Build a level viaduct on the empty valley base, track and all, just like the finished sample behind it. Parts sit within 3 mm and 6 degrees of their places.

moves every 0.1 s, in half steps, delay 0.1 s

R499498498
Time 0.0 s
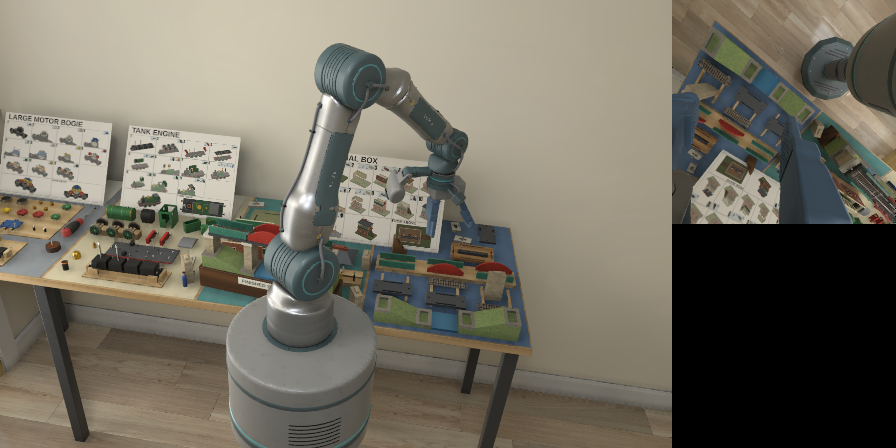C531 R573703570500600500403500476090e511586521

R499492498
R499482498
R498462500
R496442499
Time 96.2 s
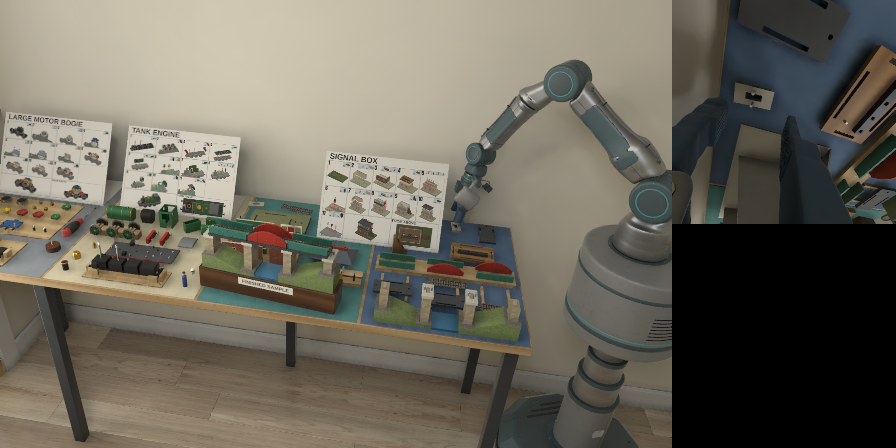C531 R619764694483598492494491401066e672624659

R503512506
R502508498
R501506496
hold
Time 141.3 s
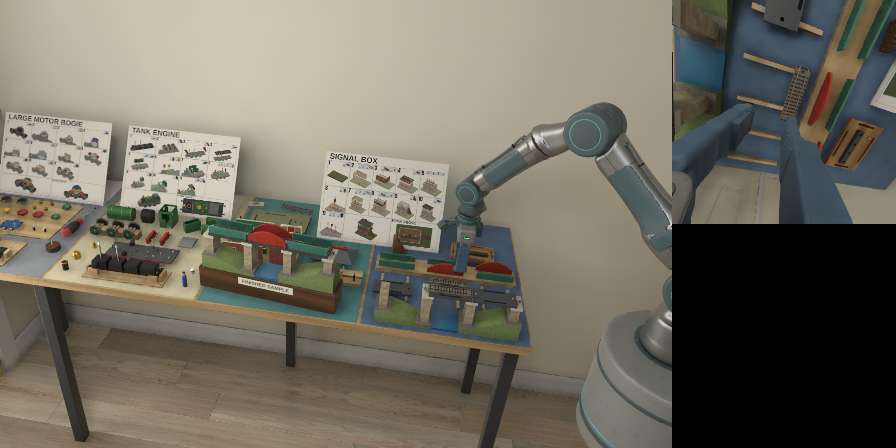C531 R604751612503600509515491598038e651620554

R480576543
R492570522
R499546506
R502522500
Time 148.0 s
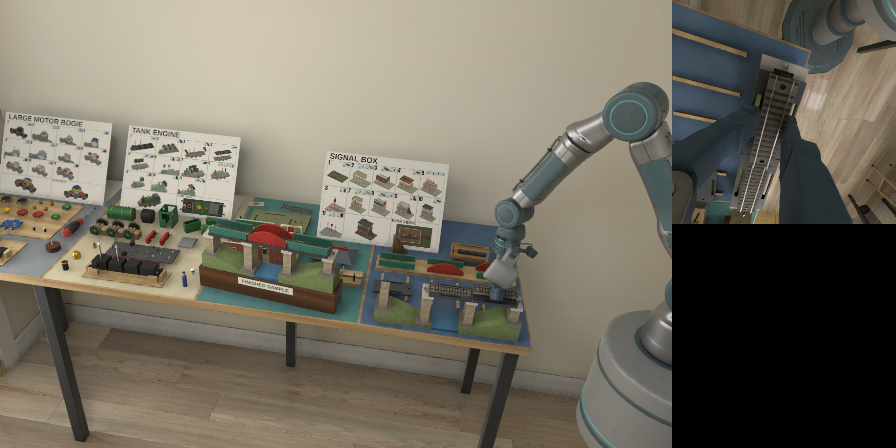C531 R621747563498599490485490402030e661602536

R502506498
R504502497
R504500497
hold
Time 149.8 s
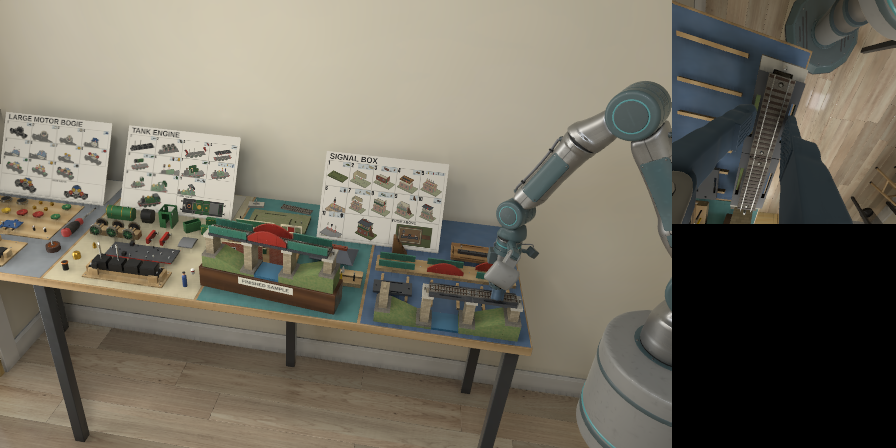C531 R621745563498600493485493401036e661601535

R492474530
R483496552502500500495
R476514576
R472522589504500499496
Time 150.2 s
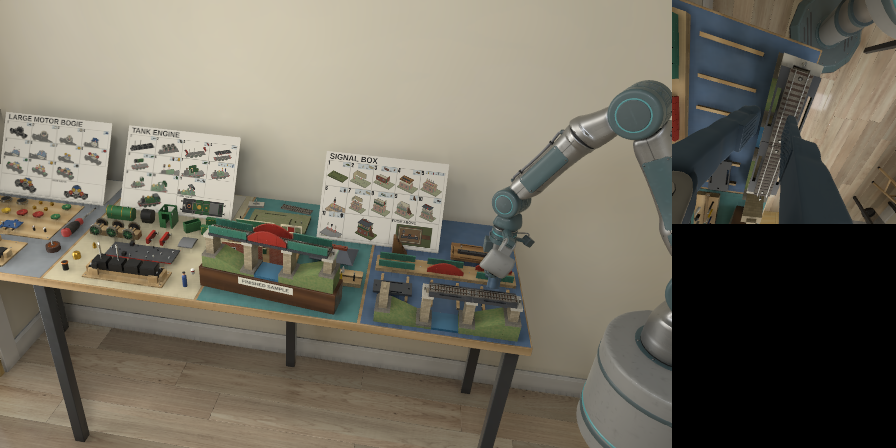C531 R618742571499600494485494401031e663601536

R469524597
R468526600506500499497
R468526601
R467526601506500501496
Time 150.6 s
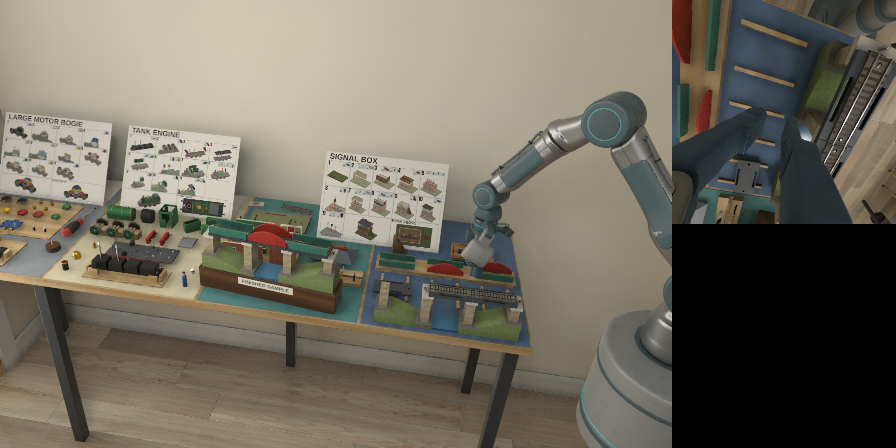C531 R611748592500600496485496401024e657611548

R467524601
R467524601506502501500
R467524595
R472524586506500501497
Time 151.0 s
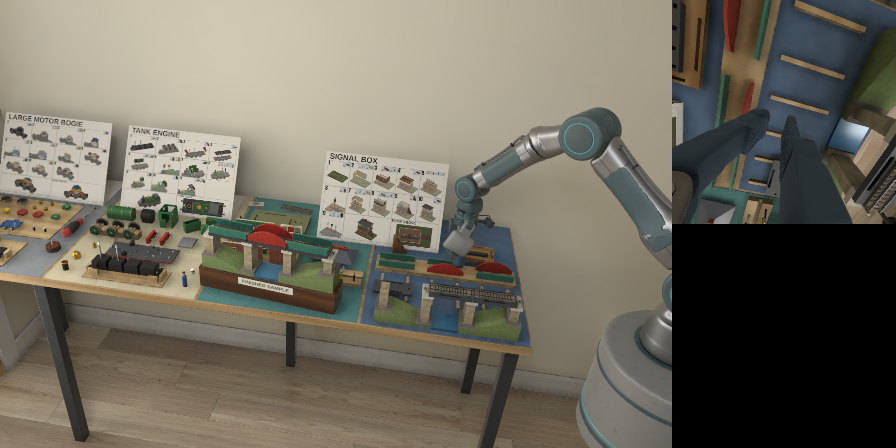C531 R604754614500600498485498401020e652624559

R481524564
R487526543
R495520519
R499514504
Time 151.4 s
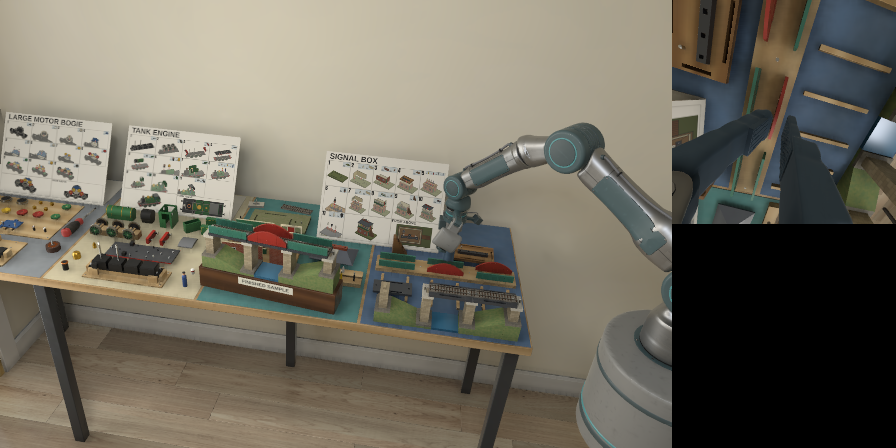C531 R600760627500600500485500401017e649637567

R502508498
R502506498
R502502498
R502500498
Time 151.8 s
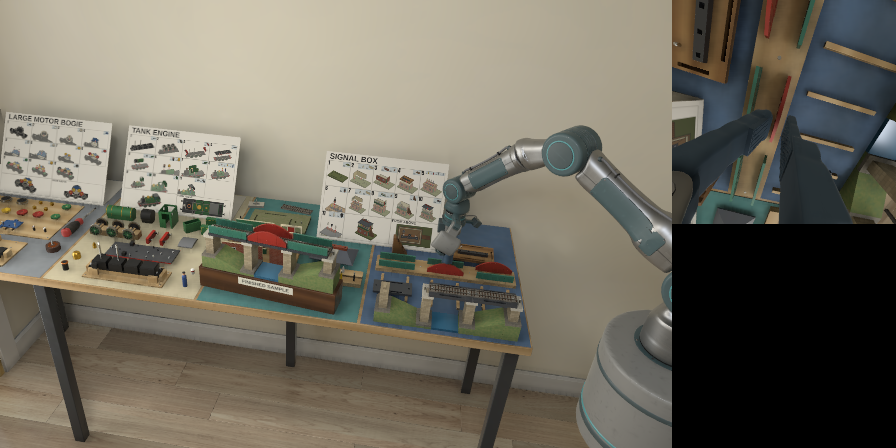C531 R600762627500600500485500401017e648639568

hold
hold
R504506501
R504516501
R504532501
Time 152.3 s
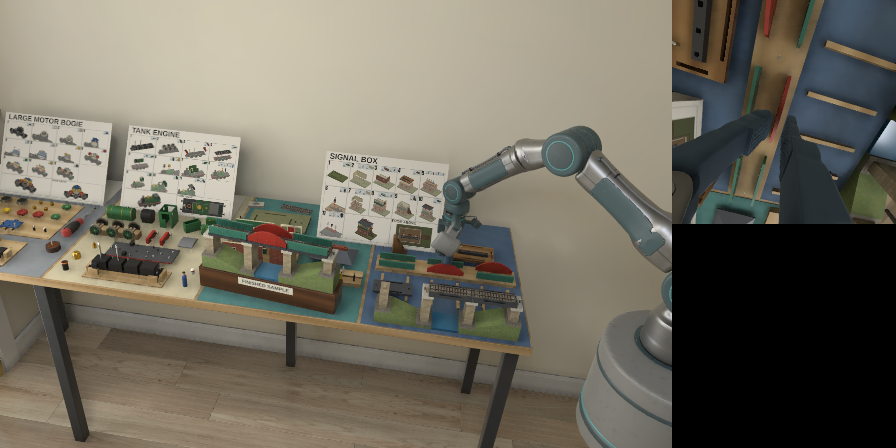C531 R600763627500600500485500401017e648639568

R504540501
R504536501
R502524502
hold
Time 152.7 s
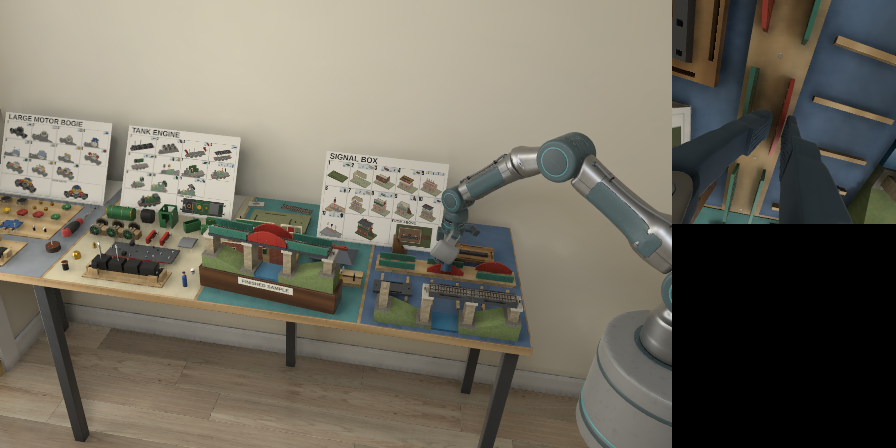C531 R600771628500600500485500401017e647645570

R502500500
hold
R502498498500500500484
hold
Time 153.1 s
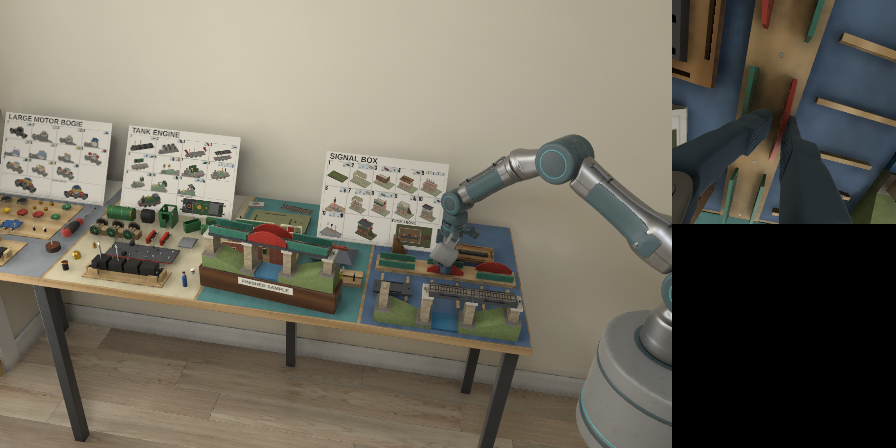C531 R600772628500600500485500401017e646646571

hold
hold
hold
hold
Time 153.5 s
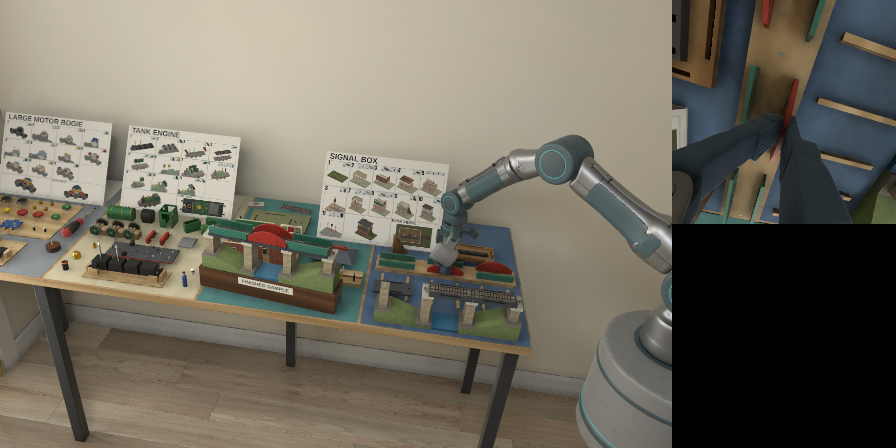C531 R600772628500600501485501401004e646646571

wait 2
R503486495
R503476495
R500462488
R498452476
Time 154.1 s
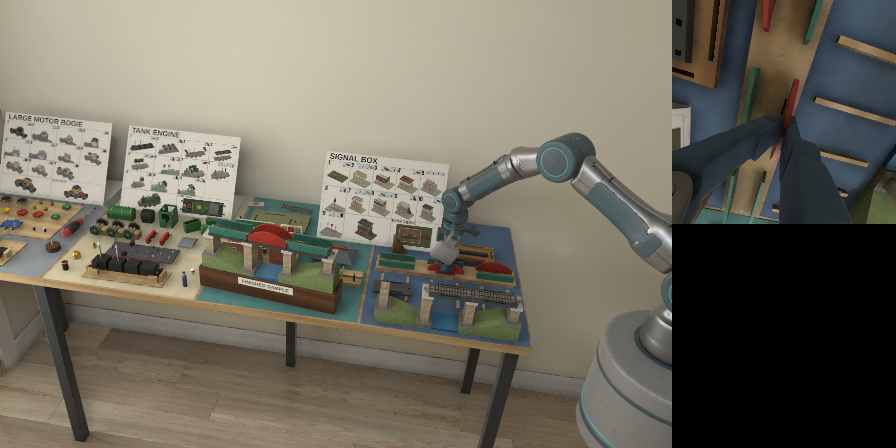C531 R600770628500600500485500401004e647644570

R494450452
R491452431
R488448413
R489446405
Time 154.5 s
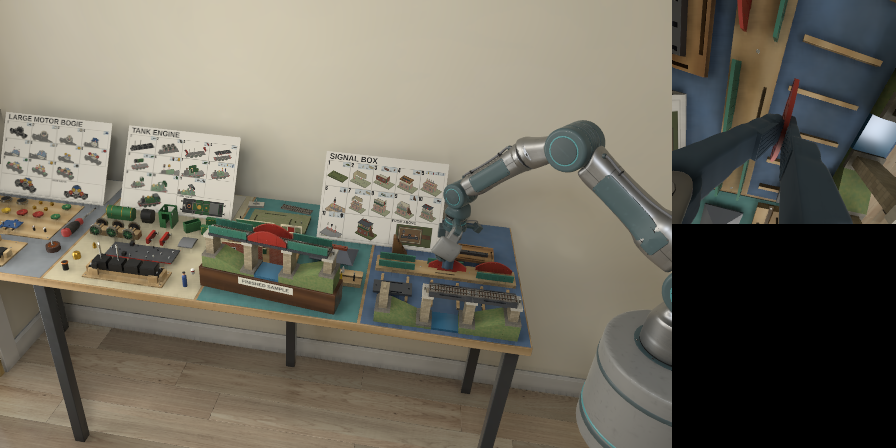C531 R598760617500600501485501401004e647634564

R489444403
R487444403496500499500
R487444405
R487448407
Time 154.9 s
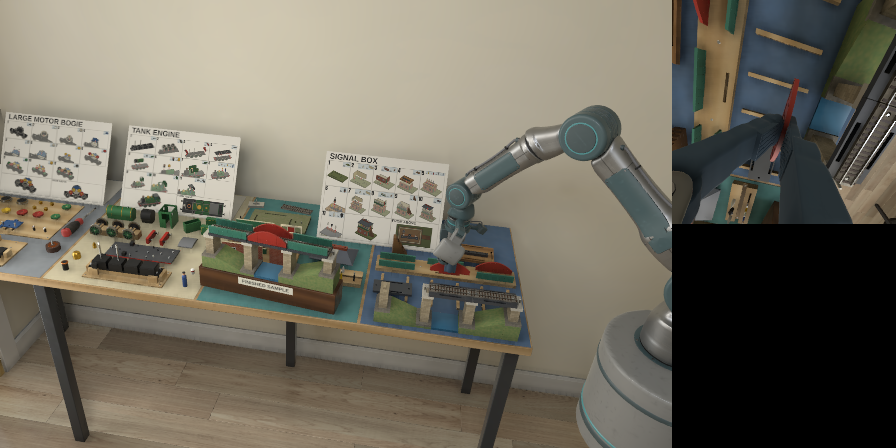C531 R595748596500600500485500401004e648620551

R491452416498502500500
R493460428
R494478448
R496496466
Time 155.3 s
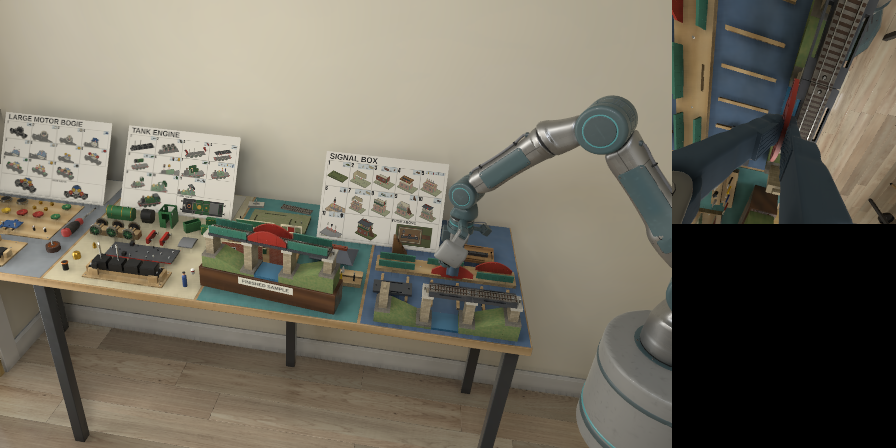C531 R592740580500600500484500401004e649611539

R499506484
R501508494
R502506498
R502504500
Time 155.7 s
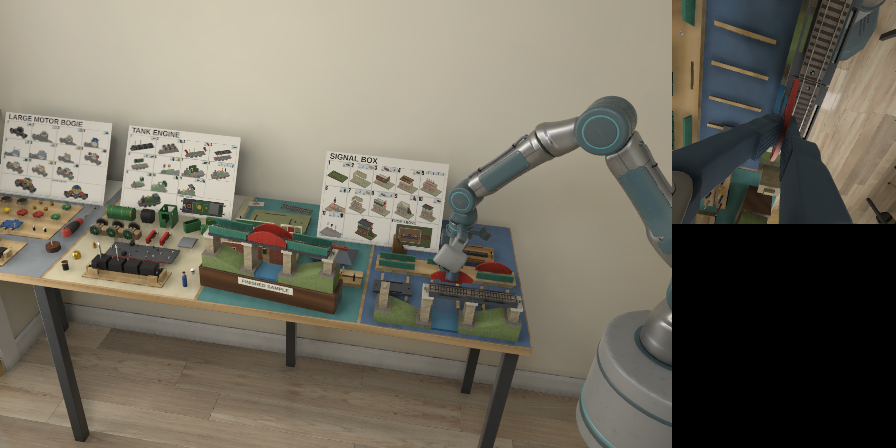C531 R592741577500600499484499401004e649611538

R502502500
hold
hold
R504498497
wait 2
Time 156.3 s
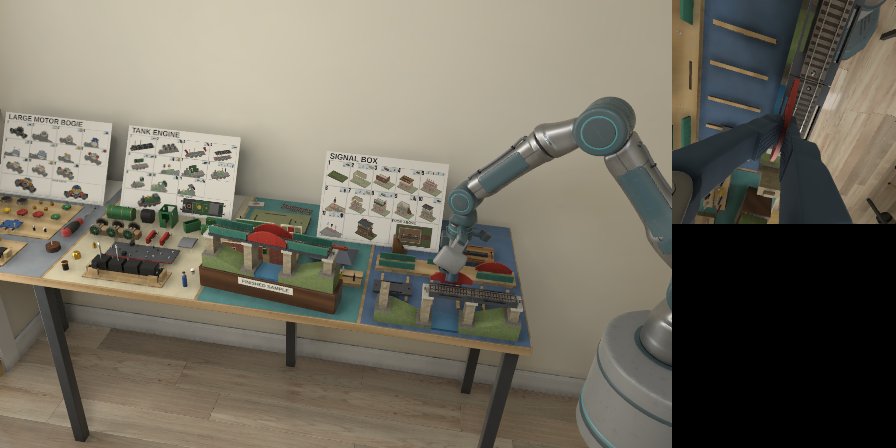C531 R592742577500600499484499401004e648611538

R502498500
R502500500
R504504499
R506506499
R506508501
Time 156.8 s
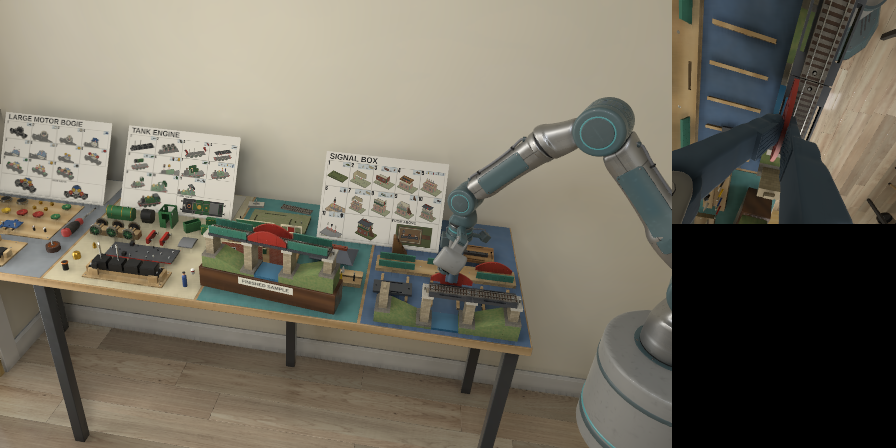C531 R592743577500600499484499401004e648612538

R504508499
R502508500
R502506498
R502506498
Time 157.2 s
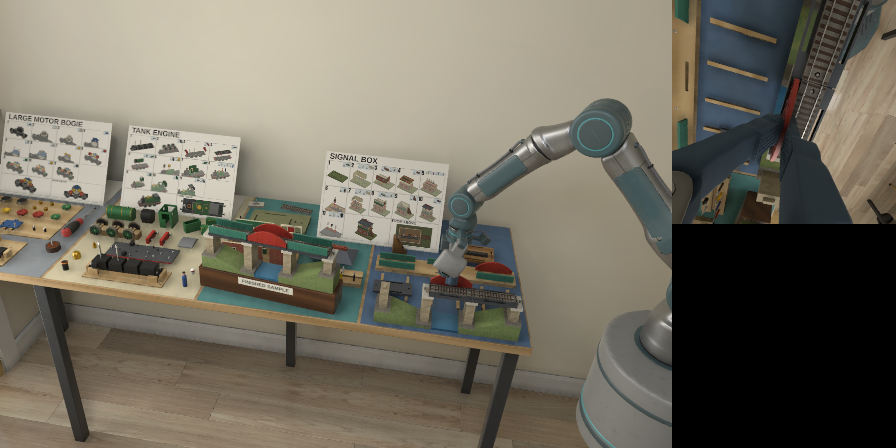C531 R592746577500600499484499401004e647613539

hold
hold
hold
R504500499500498500510
R504500499500498500509
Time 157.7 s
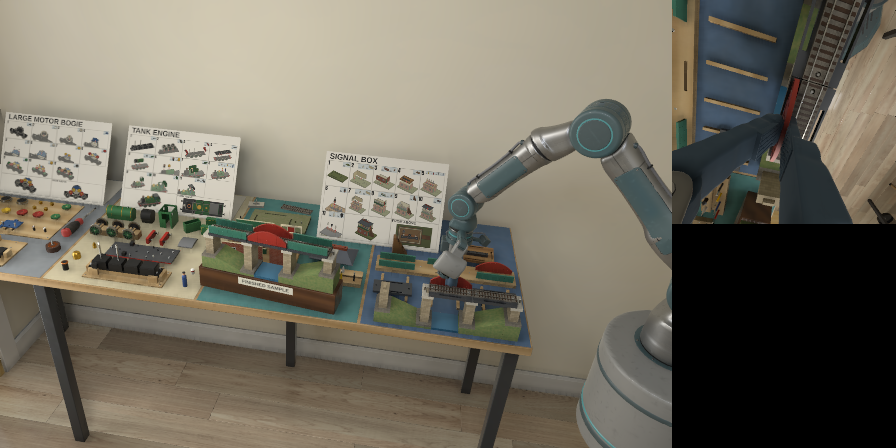C531 R592746577499600499484499401004e647613539

hold
hold
R502496498
hold
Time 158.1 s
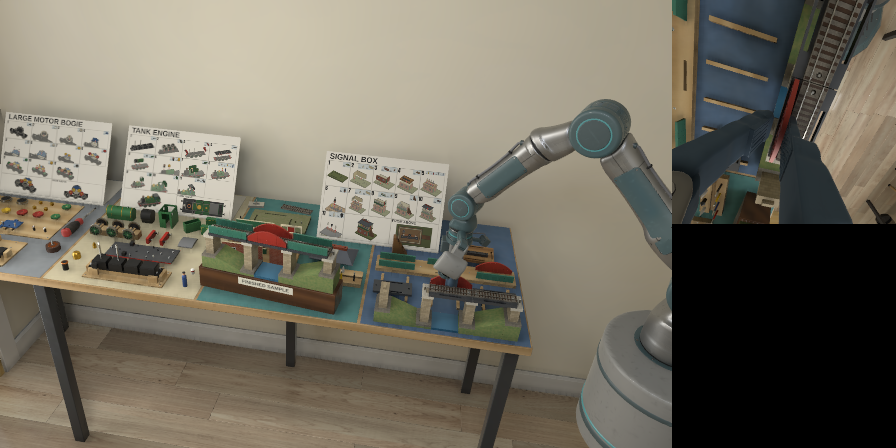C531 R592747577500600499485499401015e647613539

hold
hold
R503488495
R503478493
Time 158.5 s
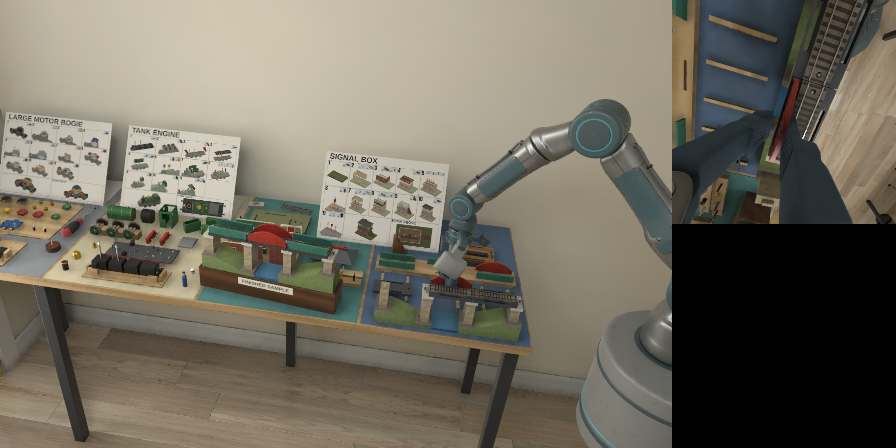C531 R592746577500600499485499401015e647613539

R501458496
R502444502
R505450515
R508470535
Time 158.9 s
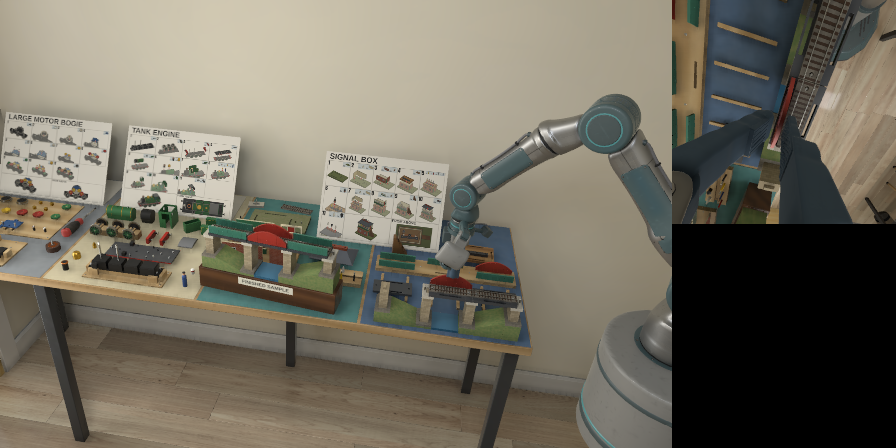C531 R592738577499600500485500401015e650609537

R510500559
R513524577
R515540591
R517544601
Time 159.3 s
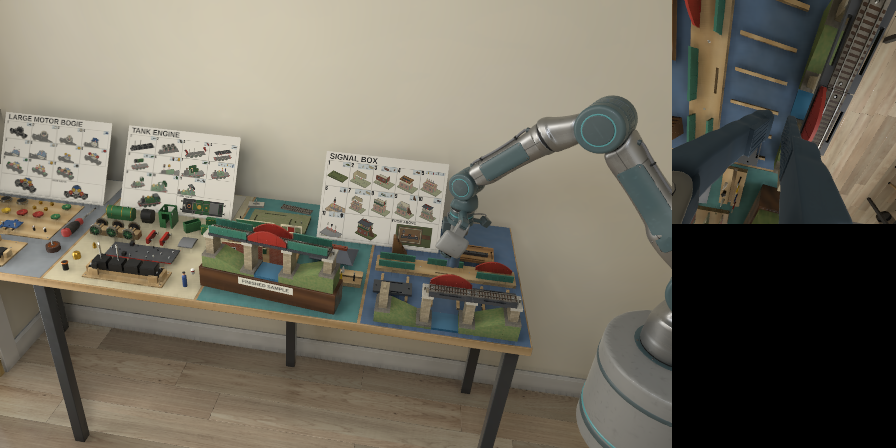C531 R594739591500600499485499401015e651612543

R519544602
R519544602
R517544603504500499500
R515544603
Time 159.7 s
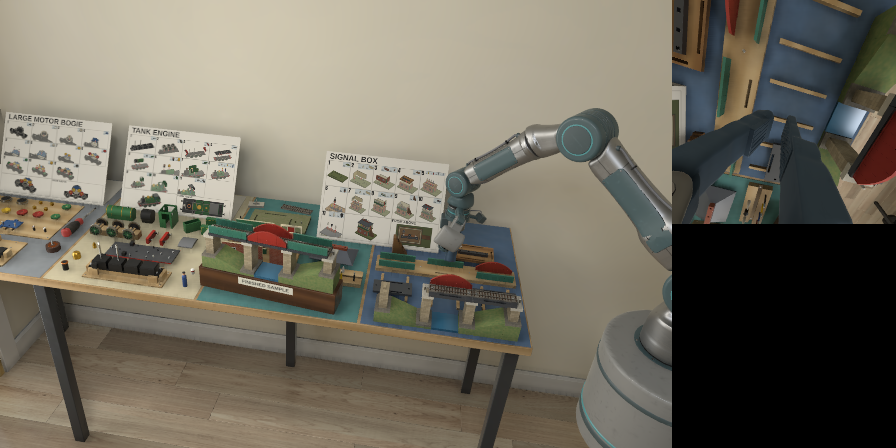C531 R598749613500600499485499401015e649624557

R516542599
R515540593
R514540573
R510536547
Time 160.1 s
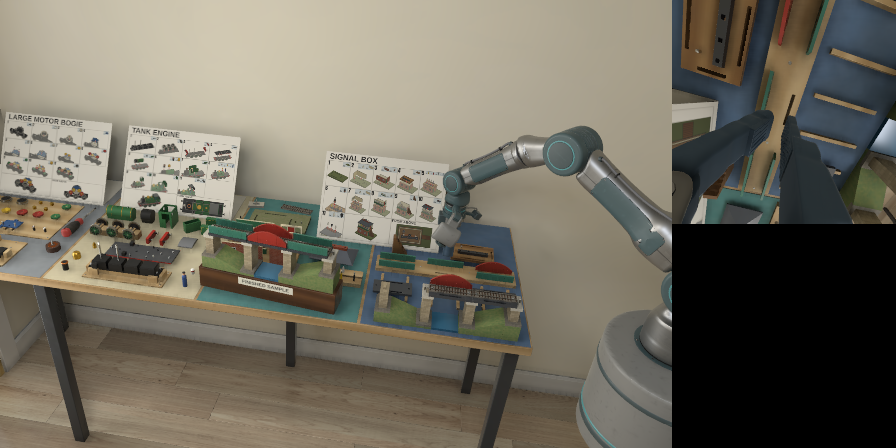C531 R601759634500600499485499401015e649640569

R504526524
R501516506
R502510498
R502504498502500502500
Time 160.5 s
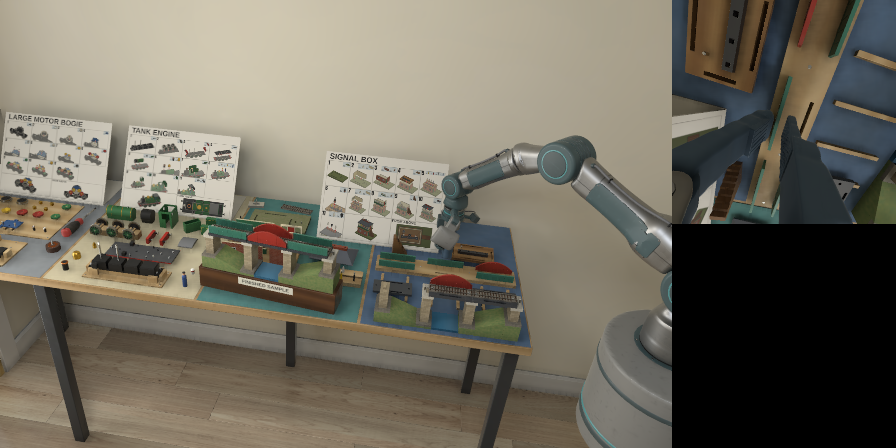C531 R602765638500600500485500401015e649648574

R502502500
hold
R502498498
hold
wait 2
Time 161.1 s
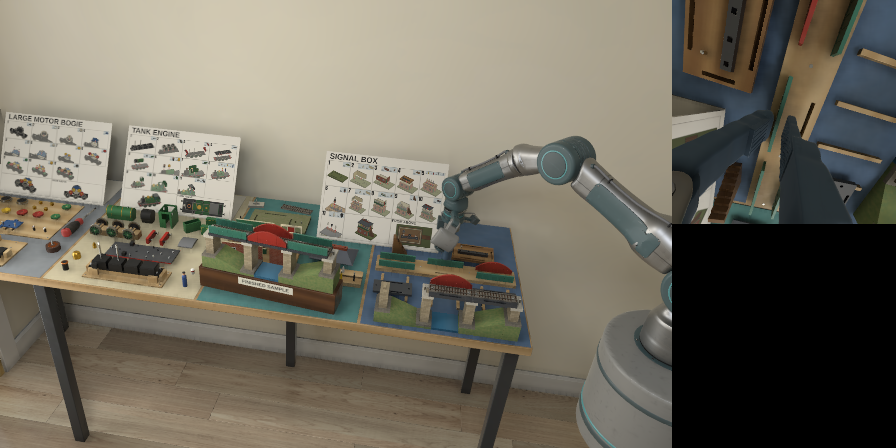C531 R601766638500600501485500401015e649648574

R504504499
R504514499
R504526501
R504532501
R504528501
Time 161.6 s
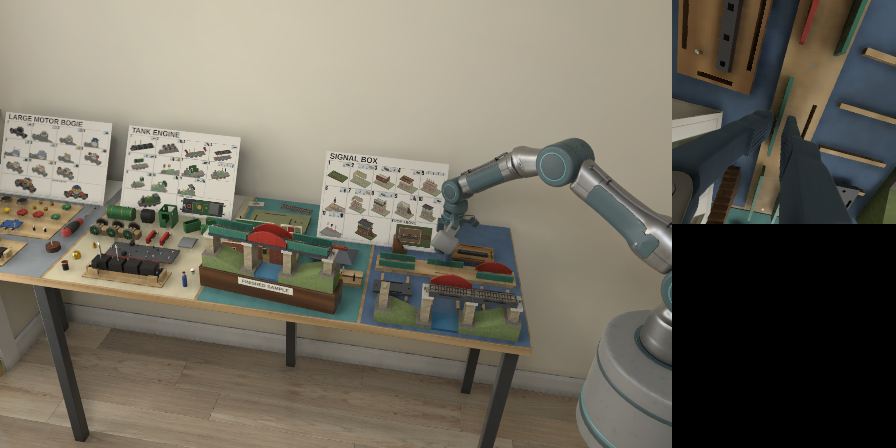C531 R602769639500600500485500401015e649650575

R502518502
hold
hold
hold
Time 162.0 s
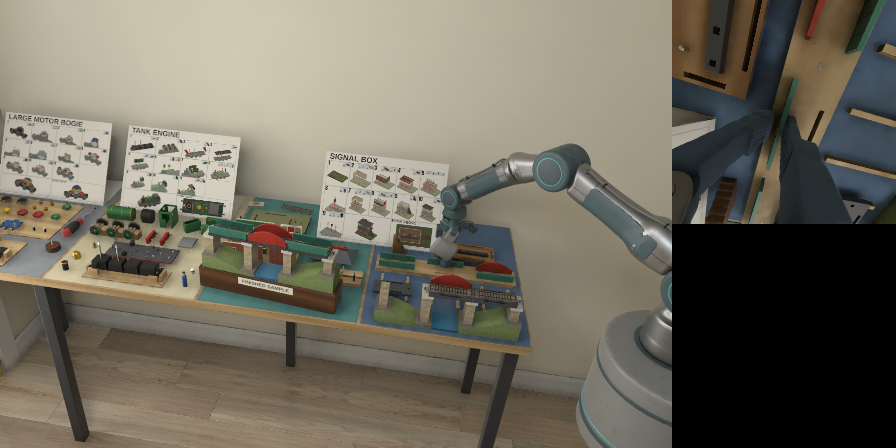C531 R602774639500600500485500401015e648654576

R504496497500500500485
hold
hold
R502498500
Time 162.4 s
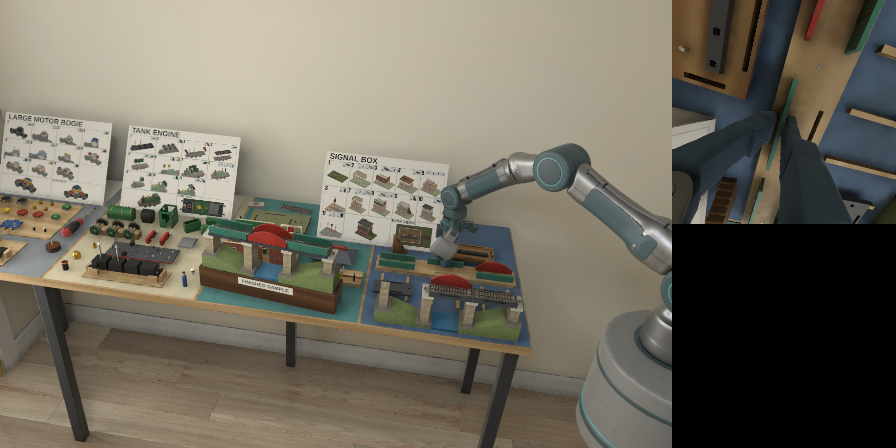C531 R602774639500600500485500401005e648654576

hold
hold
hold
hold
R502488498
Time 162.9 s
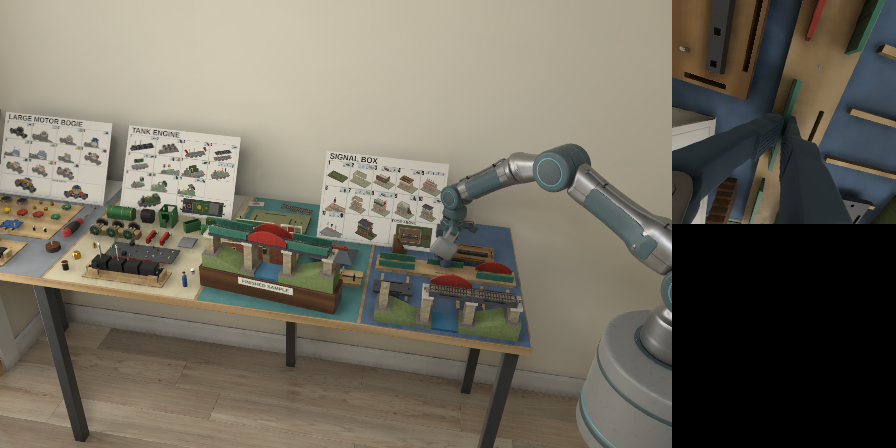C531 R602774639500600500485500401004e648654576

R502474498
R503450493
R507432483
R513424455
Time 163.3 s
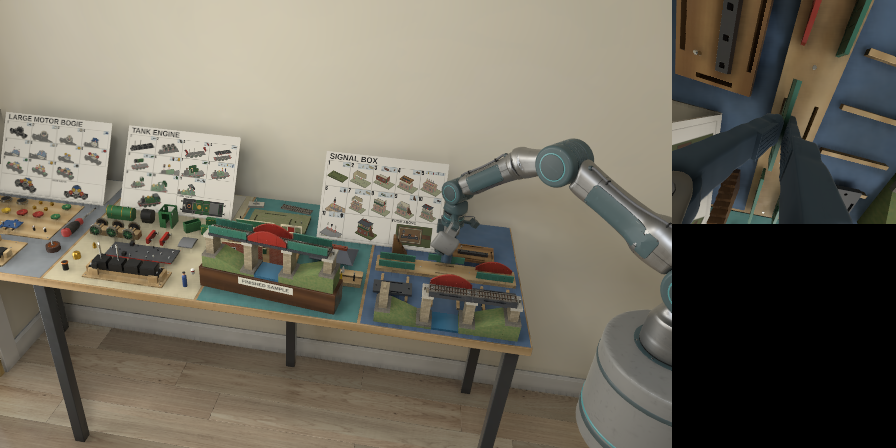C531 R602767638500600501485501401004e649650575

R519430426498500500500
R523442405
R526452397496500499500
R528458392
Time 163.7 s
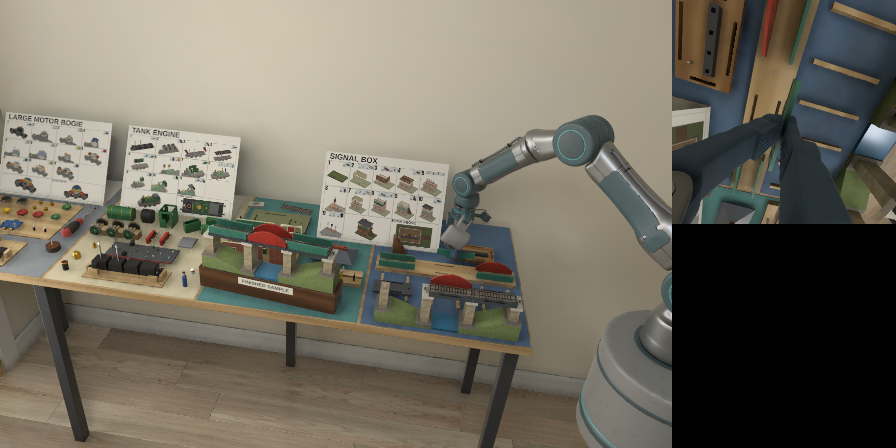C531 R606754623499600501485500401004e652631566

R527460390
R529460390496500501500
R529458390
R529458392496498499500
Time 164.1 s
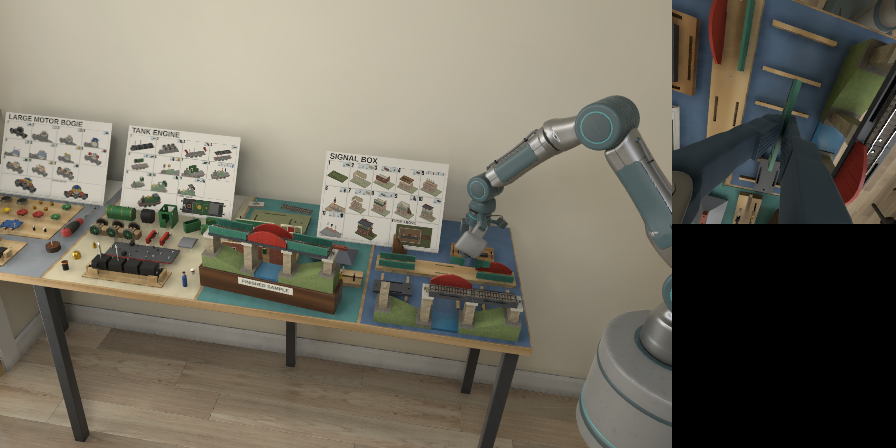C531 R611746600499600499485499401004e656615553

R528458392496498499500
R527460392
R527462392494500501500
R525472403
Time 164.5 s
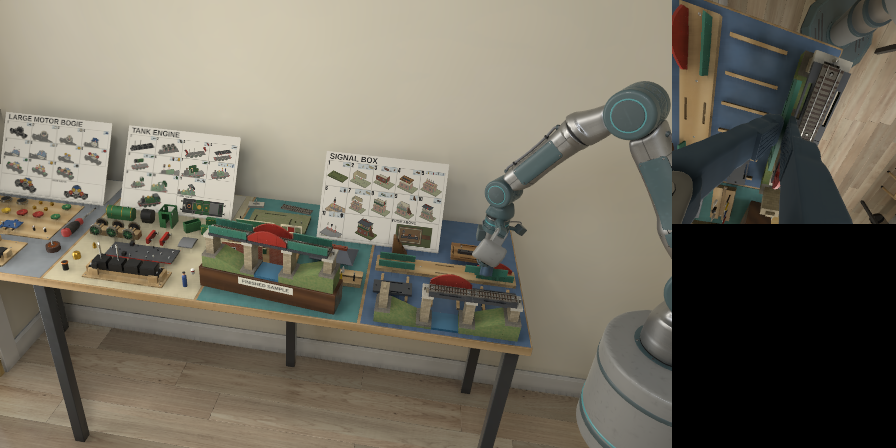C531 R616738577499600498486498401004e662602538

R521488417
R514516441
R510538464
R505538483
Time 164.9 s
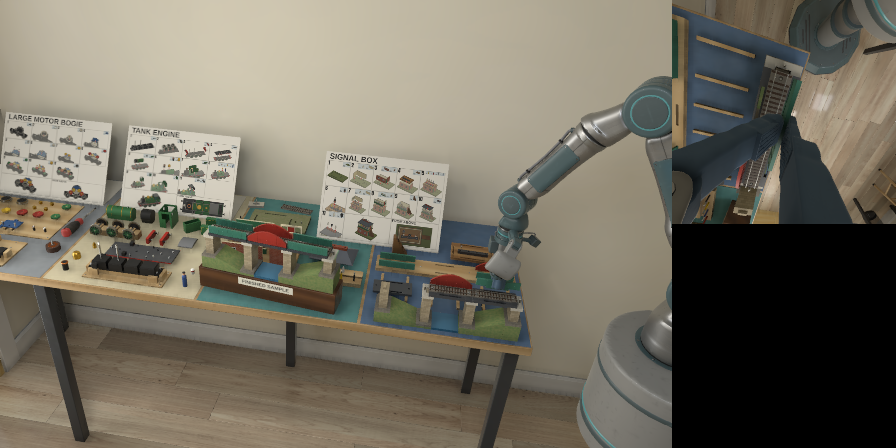C531 R620738562499600496486496401004e666597529

R503522495498500500500
R504508497
R504504499
R502502498
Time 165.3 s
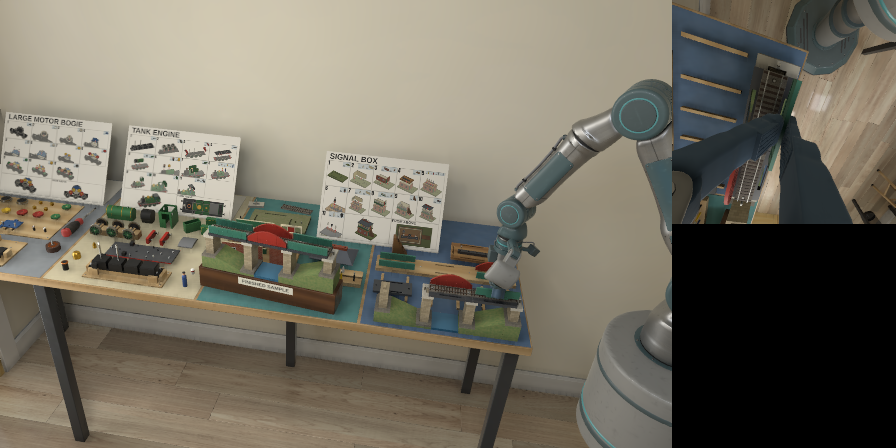C531 R620743561499600495486495401004e663599532

hold
R502498500
hold
hold
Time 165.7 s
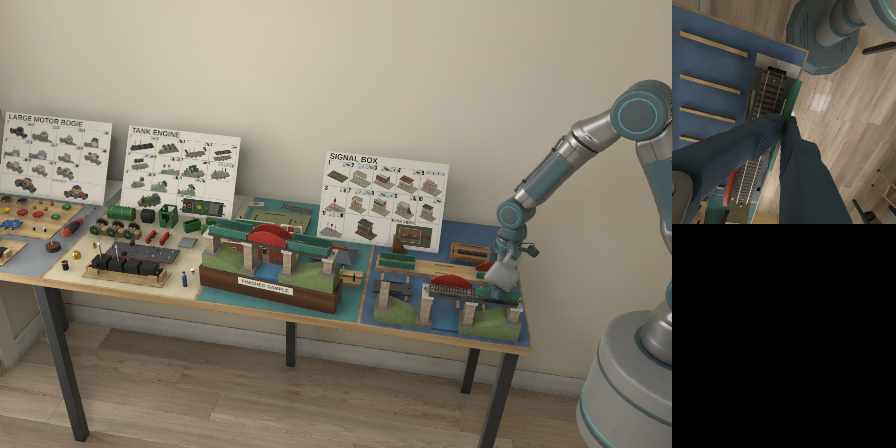C531 R620744561499600495486495401004e662600532

R502498498
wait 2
R502500500
R502502500
R502506498498500500500
R502508498
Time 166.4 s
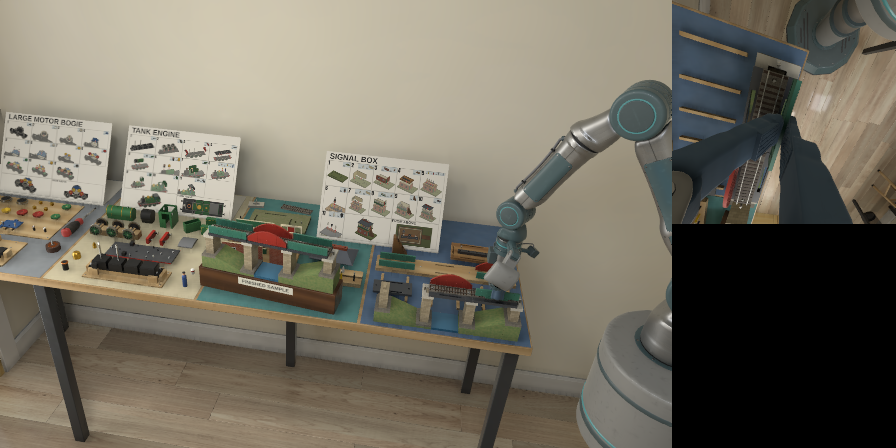C531 R620744561499600495486495401004e662600532

R502508498
R502508500
R502508498
R502508498
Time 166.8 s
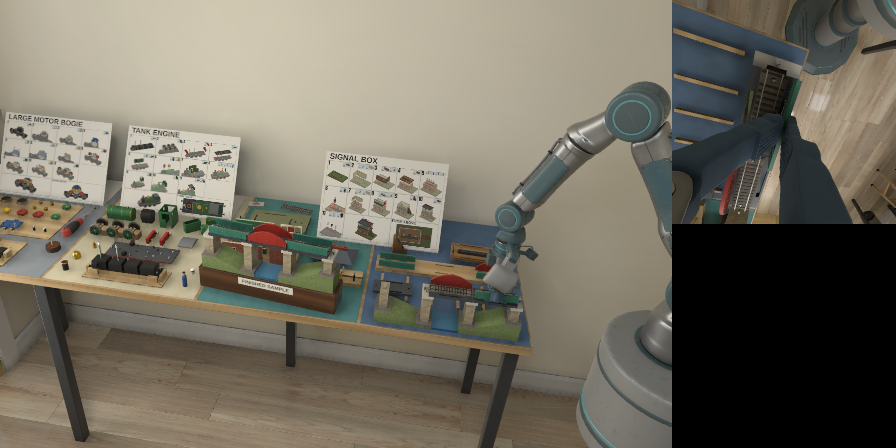C531 R620746561499600494486494401004e660601533

R502504498
hold
hold
hold
R502500500500500500510
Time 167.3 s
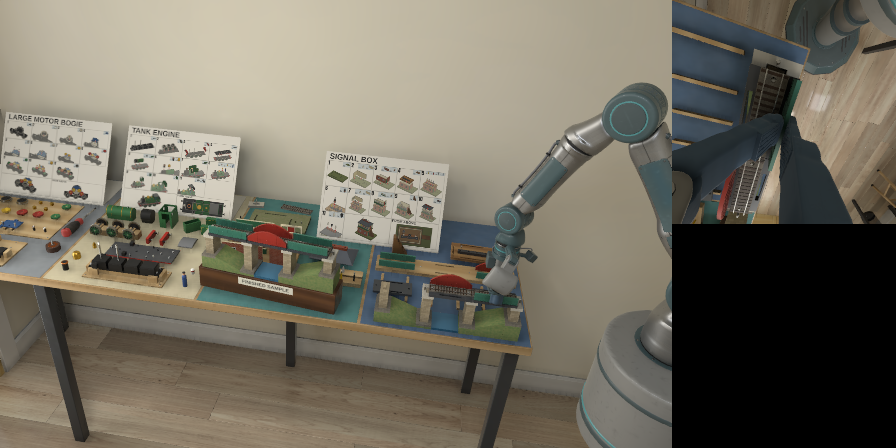C531 R620748561499600494486494401004e659602534

R502500500500500500509
hold
hold
hold
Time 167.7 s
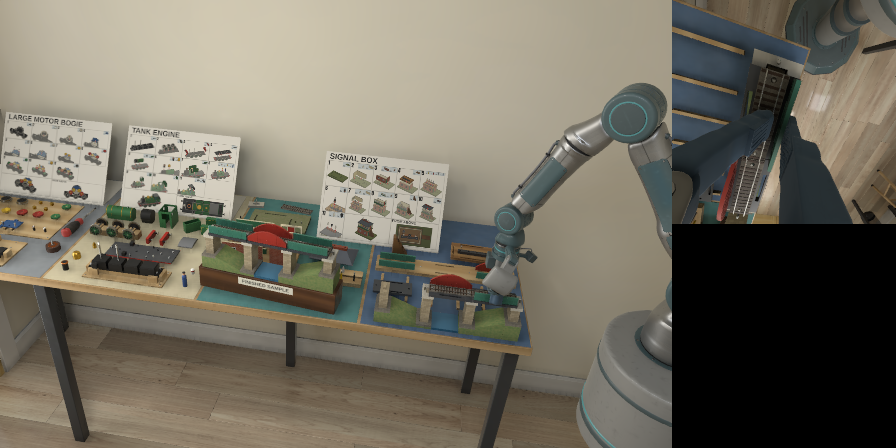C531 R620748561499600494486494401015e659602534

hold
R503488495
R503476493
R503458495500504500500
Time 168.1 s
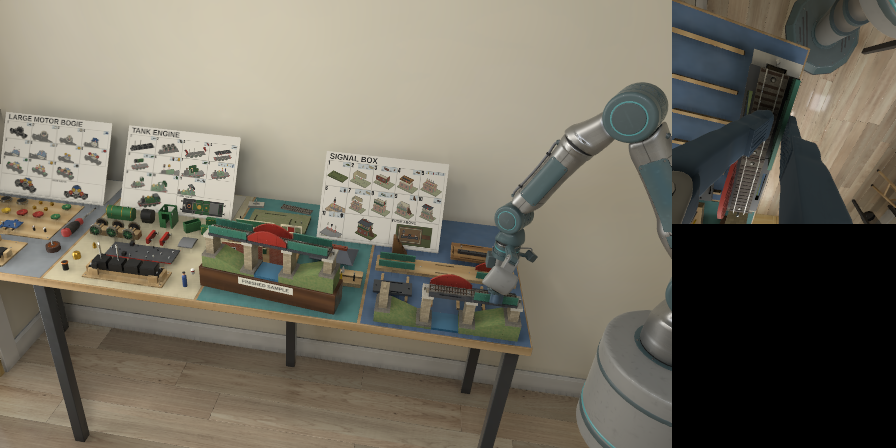C531 R620747560499600494486494401015e660602534

R503448504500512500500
R508462523500534498500
R513484540499556496500
R516506552501570496500
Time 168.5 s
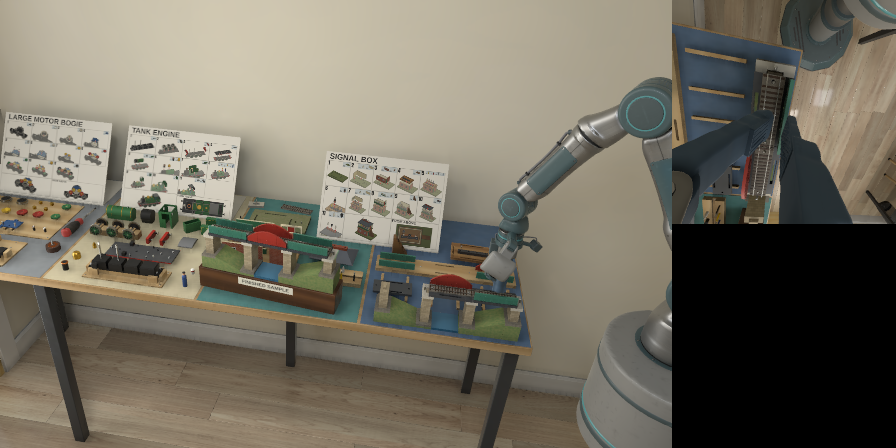C531 R621739563499600494469494405015e665598531

R517516554502578495500
R519518554501580494500
R518518553502578496500
R519518554503578497500
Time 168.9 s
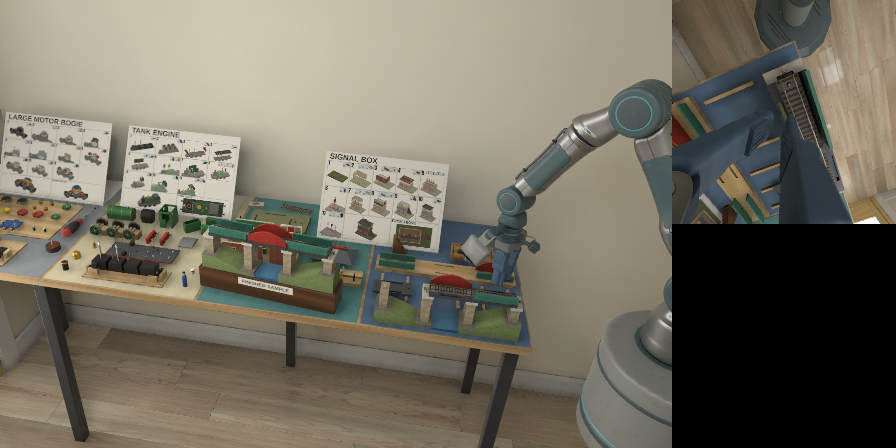C531 R624742575500600494422496437015e665601538

R520518554503580495500
R518518555504580495500
R517518553503578497500
R518518553502578498500
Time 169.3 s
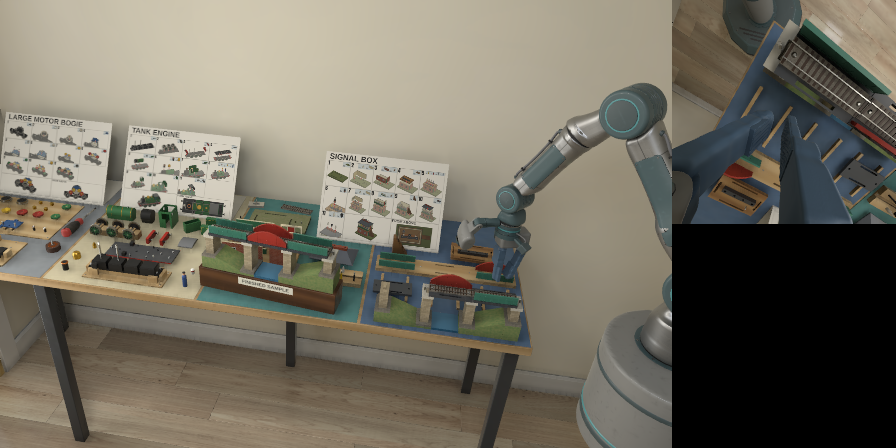C531 R628747587500600496400500491015e664605546

R518518554502578498500
R518518554503580495500
R518518555503580497500
R518518553504578498500
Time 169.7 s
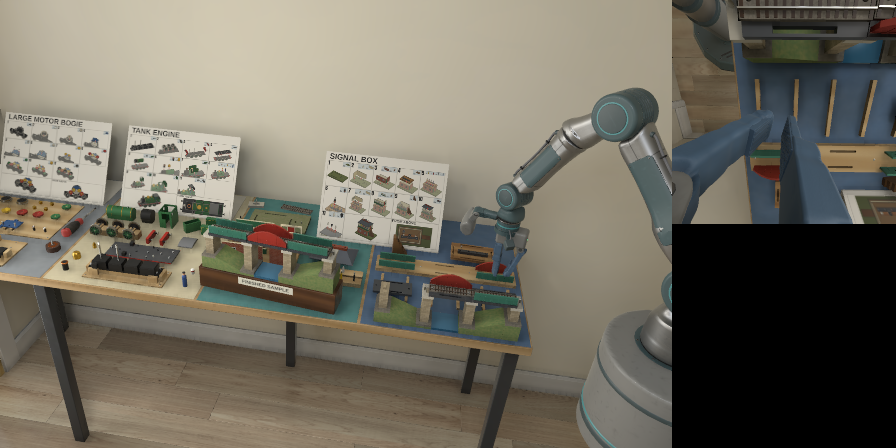C531 R631751599500600497412502548015e665610553

R517518556503578498500
R518518554503580497500
R517518554503580497500
R517518555504578498500
